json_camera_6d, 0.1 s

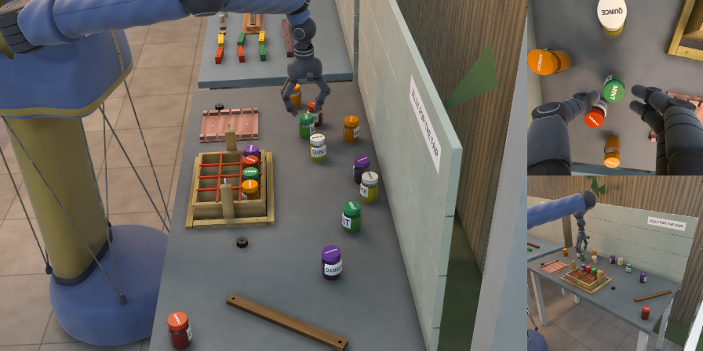R 134 -221 2152, 6 82 58, -99 12 -7, 51, tips 0 -37 176, 15 36 178, -15 37 178. Base. Camera 1185, -6 -82 -58
{"arm": {"position": [0.134, -0.221, 2.152], "rotation": [0.122, 0.567, -0.815, -0.991, 0.119, -0.066], "gripper": 0.051, "thumb": [0.000, -0.037, 0.176], "index": [0.015, 0.036, 0.178], "middle": [-0.015, 0.037, 0.178]}, "base": [0.000, 0.000, 0.000]}

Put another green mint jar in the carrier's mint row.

{"arm": {"position": [0.136, -0.222, 2.156], "rotation": [0.129, 0.569, -0.812, -0.990, 0.127, -0.068], "gripper": 0.052, "thumb": [0.000, -0.038, 0.176], "index": [0.015, 0.036, 0.178], "middle": [-0.015, 0.036, 0.178]}, "base": [0.000, 0.000, 0.000]}
